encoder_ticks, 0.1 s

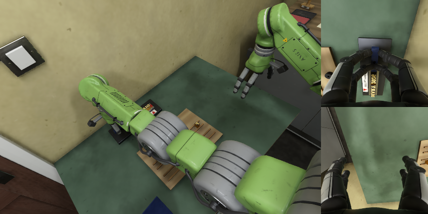R joints -2 -39 92 64 107 163 19, 421 -183 130, 0 0 -100, 0 100 0, 126, tips 18 -74 147, 18 74 147, -18 74 147, -18 -74 147. L joints 13 44 20 29 142 114 -44, 663 329 48, 1 0 -100, 99 12 1, 11, tips 18 14 146, 18 -13 146, -18 -6 142, -18 4 142. Torso joints 737. Base. Camera 160 336 703, 56 -25 -79, -57 -81 -16
2021,1609,3098,2778,3262,3902,2265,126,18,-74,147,18,74,147,-18,74,147,-18,-74,147,2192,2553,2281,2382,3668,3347,1552,11,18,14,146,18,-13,146,-18,-6,142,-18,4,142,737,0,0,2048

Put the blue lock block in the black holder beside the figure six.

2022,1609,3099,2777,3262,3902,2264,126,18,-74,147,18,74,147,-18,74,147,-18,-74,147,2193,2544,2287,2385,3664,3352,1549,0,18,-3,138,17,11,135,-18,9,135,-18,-10,135,737,0,0,2048
